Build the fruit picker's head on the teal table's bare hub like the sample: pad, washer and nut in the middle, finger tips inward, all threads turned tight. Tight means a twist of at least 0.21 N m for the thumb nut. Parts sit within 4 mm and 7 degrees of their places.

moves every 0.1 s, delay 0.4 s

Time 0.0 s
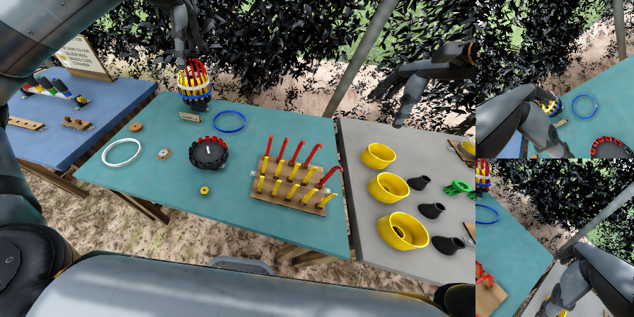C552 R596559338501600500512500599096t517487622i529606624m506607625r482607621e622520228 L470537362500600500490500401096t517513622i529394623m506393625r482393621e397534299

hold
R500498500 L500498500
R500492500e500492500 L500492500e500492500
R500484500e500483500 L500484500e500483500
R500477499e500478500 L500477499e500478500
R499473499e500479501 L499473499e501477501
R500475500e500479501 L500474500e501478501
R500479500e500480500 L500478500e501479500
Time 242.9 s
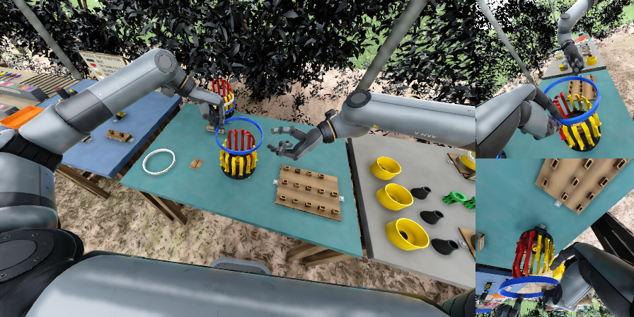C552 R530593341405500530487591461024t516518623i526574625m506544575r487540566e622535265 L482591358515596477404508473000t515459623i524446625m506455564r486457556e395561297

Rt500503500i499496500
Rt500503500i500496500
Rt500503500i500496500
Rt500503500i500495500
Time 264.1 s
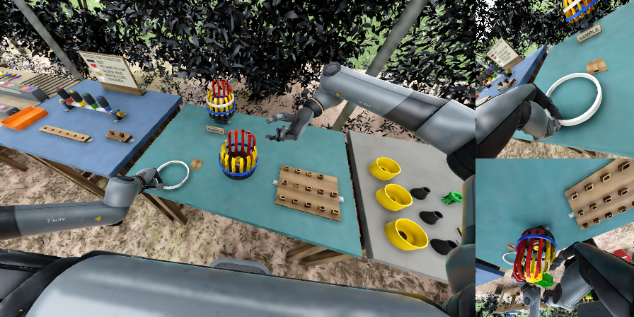C552 R530593354401500484506591459024t517518624i526574625m506544575r487540566e606549289 L416649332502600507526506404000t514459623i524447625m506456568r487460560e375544255

L523440516501511499500
L532439522502515499500
L539444525502519499500t507485494i499517492m500500499r500499499
L543459525502521499500
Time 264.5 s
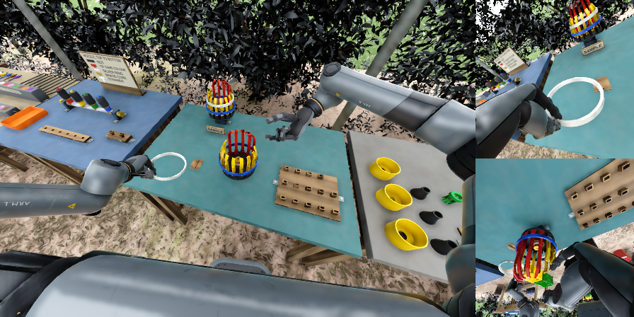C552 R530593355401500484506591459024t517518624i526574625m506544575r487540566e606549289 L417627333502600507524506403000t514459623i524446625m506456565r487459558e382519256

L542472523502520498500
L541479520503520497500
L541480516503521497500
L542480511503521497500
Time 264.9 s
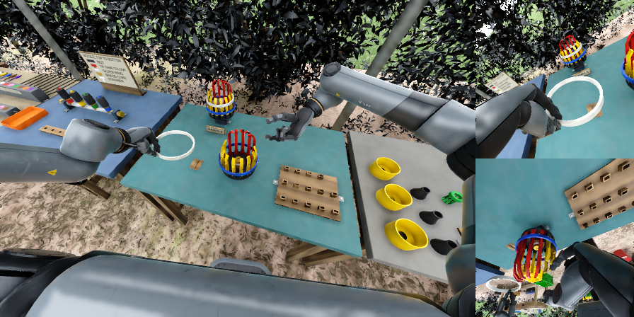C552 R530593355401500484506591459024t517518624i526574625m506544575r487540566e606549289 L430602342505600508503508400000t514459623i524446625m506455564r487458557e395500253

L542481507502520498500
L542482503502520498500
L541486500502520497500
L540495497502520496500
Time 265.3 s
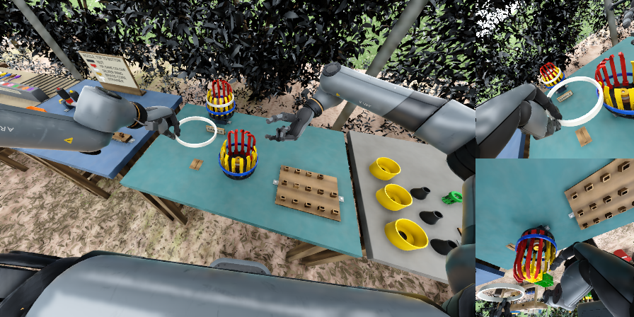C552 R530593354401500484506591459024t517518624i526574625m506544575r487540566e606549289 L449592350510599509472511405000t514459623i524446625m506455563r486458556e400497258

L536506496501519496500t508485495i499518492
L529515496501515497500
L521518497501511498500
L511514498501506499500
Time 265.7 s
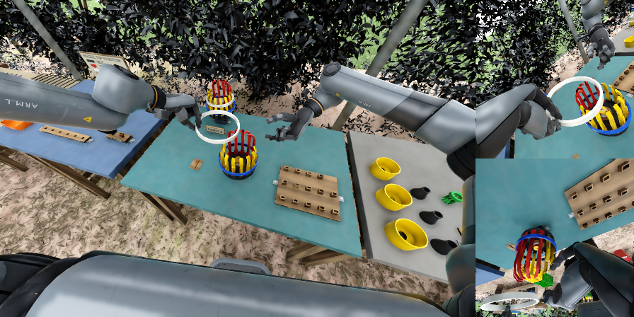C552 R530593355401500484506591459024t517518624i526574625m506544575r487540566e606549289 L466585351514599507448514415000t514459623i524446625m506455563r486458556e403496265

L503508499
hold
L499501500500500499500
L500500500
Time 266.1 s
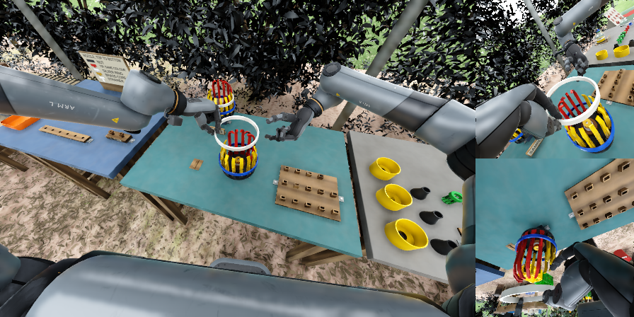C552 R530593354401500484506591459024t517518624i526574625m506544575r487540566e606549289 L481588349519598504429517432000t515460623i524446625m506455563r486458556e402503275

hold
hold
hold
R493501490503507500500t500503500i500497500
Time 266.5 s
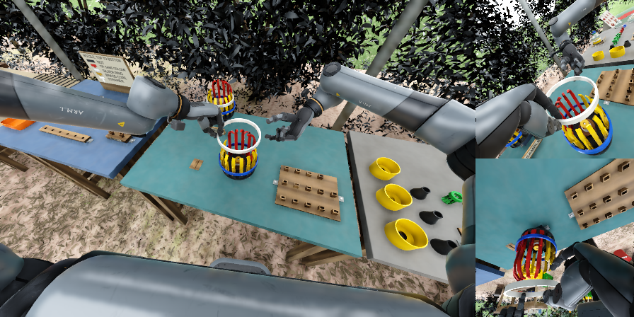C552 R530593355401500484506591459024t517518624i526574625m506544575r487540566e606549289 L483591349520598504427518434000t516460623i524446625m506455563r486458556e401506277

R485503482505513501500t500506500i499494500
R483502482504512501500i499494500
R484500489502507501500t500505500i499493500
R490500496t500504500i499493500
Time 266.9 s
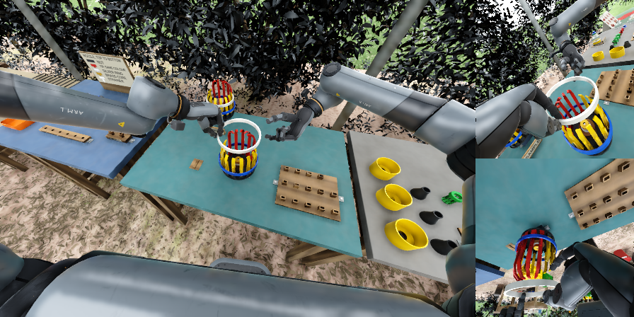C552 R530593354401500484506591459024t517518624i526574625m506544575r487540566e606549289 L483591349520598504427518434000t516460623i524446625m506455563r486458556e401506276

R496501500500501500500t500504500i499493500
Rt500504500i499493499
Rt500504500i499493499
Rt500505500i499494500
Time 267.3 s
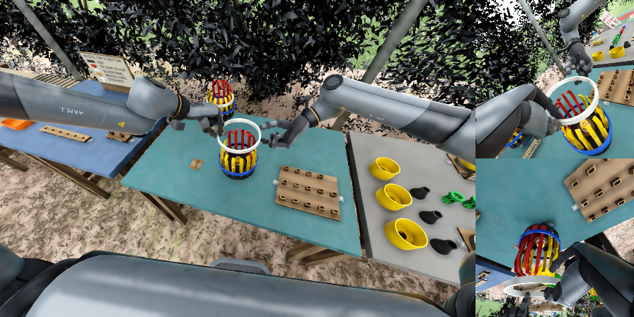C552 R523594349400499499499593464015t517524624i525568625m506544575r487540566e613547282 L483591349520598504427518434000t516460623i524446625m506455563r486458556e400506277

Rt500505500i500495500
Rt500505500
Rt501506498i500493497
Rt502512496i499487494m500500497r500500497
